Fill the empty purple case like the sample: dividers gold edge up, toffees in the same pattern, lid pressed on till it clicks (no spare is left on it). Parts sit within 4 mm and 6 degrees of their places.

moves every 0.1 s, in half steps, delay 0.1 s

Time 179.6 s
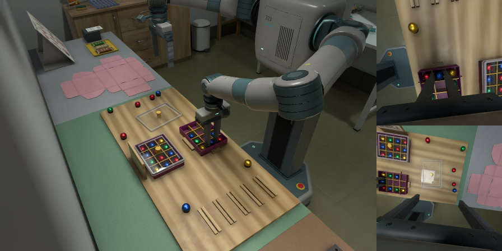C540 R468632519500600500448500585128e467580602 L518685442500600500415500447042e563585377

hold
R500508504500502500500 L503488499
R496526514500506500500 L503470499
R486554529500514500460 L504442493
R478582543500520500460 L511416483
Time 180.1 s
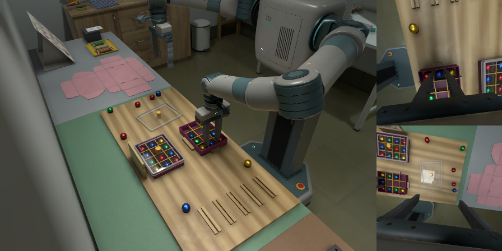C540 R468633519500600500449500586128e468581603 L518683442500600500415500447042e563584377

R472604556500526500460 L522406462
R469614561500528500460 L536412435
R468618562499528502460 L547428411e595454447
R468618562501528503487 L554444397e609464444
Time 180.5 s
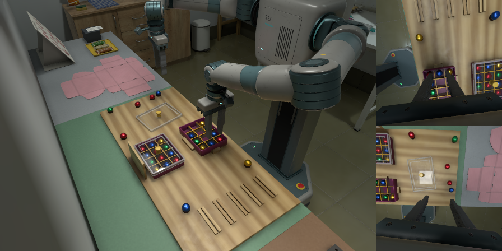C540 R463649528501600500461500592055e471589612 L521669436499600500415499447042e571575372

R469620561501528503500 L558456390e614476447
R471620557501528503500 L559464388e620486448
R476610546499524502500 L559466388e618492456
R485590531499520502500 L559468388e619496462
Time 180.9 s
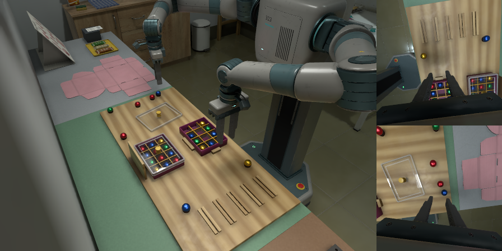C540 R457670538500600500476500597042e477596620 L530661418499600500415499447042e591570363

R493560515 L559470388e614500470
R500532504 L558470390e613502475
L553472401e596504483
L540476421e570504490
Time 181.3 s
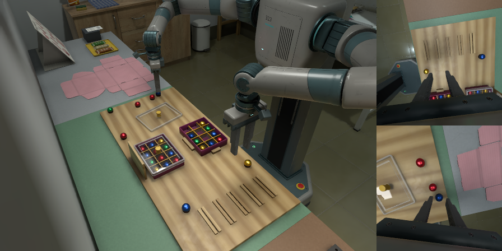C540 R455683542500600500485500599042e478600622 L539656400499600500415500447042e611570357

L528484449e544502495
hold
L505496492
hold
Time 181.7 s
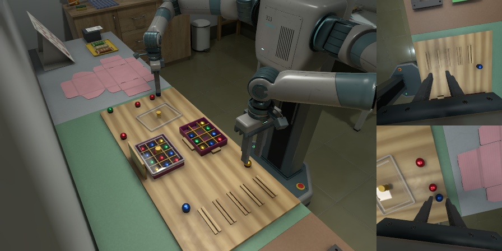C540 R455683541500600500485500599042e478600622 L545653389499600500415500447042e622570356

hold
hold
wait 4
R502516501500502500500
R502534501
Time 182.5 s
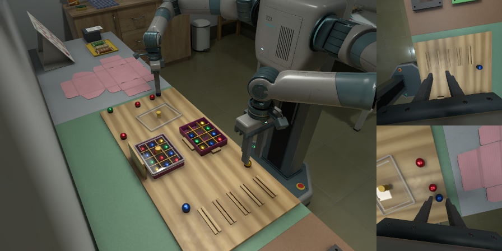C540 R455683541500600500485500599042e478600622 L545653389500600500415500447042e622570356

R502534501
hold
hold
L503498502
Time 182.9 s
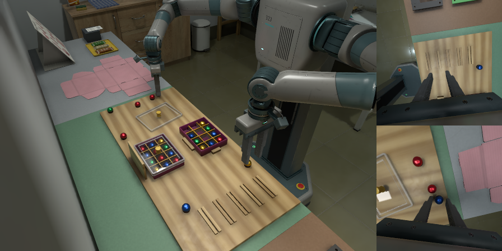C540 R455688542500600500486500599042e478602622 L545653389500600500415500447042e622570356

R503498499500500500480
hold
hold
hold
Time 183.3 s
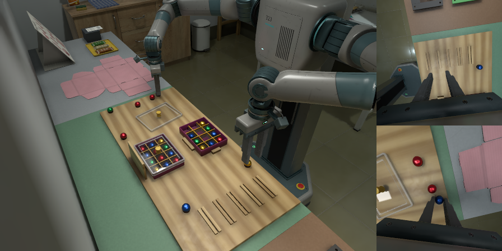C540 R455688542500600500486500599028e478602622 L545653389500600500415500447042e622570356

R502494501
R502478501
R504456498500502500500
R512430481500512500500e491476492
R524418463500524500500e482476477
